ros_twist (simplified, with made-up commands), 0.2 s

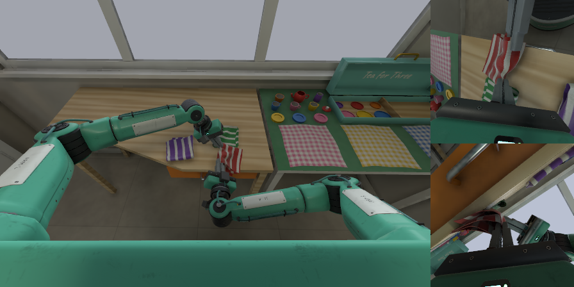R 497 -18 795, 99 0 -17, 7 90 42, 3. L 583 -20 804, -4 -48 -88, 0 88 -48, 2. Base. Head 0 52. Camera 130 0 1395, 61 0 -79, 0 -100 0

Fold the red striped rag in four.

right_twist: {linear: {x: -0.001, y: 0.053, z: -0.057}, angular: {x: -0.46, y: 0.00, z: 0.07}}
right_gripper: {position: 0.005}
left_twist: {linear: {x: 0.002, y: 0.055, z: -0.059}, angular: {x: -0.22, y: 0.00, z: 0.00}}
left_gripper: {position: 0.005}
cmd_vel: {linear: {x: 0.000, y: 0.000}, angular: {z: 0.00}}
head: {pan: 0.00, tilt: 0.00}
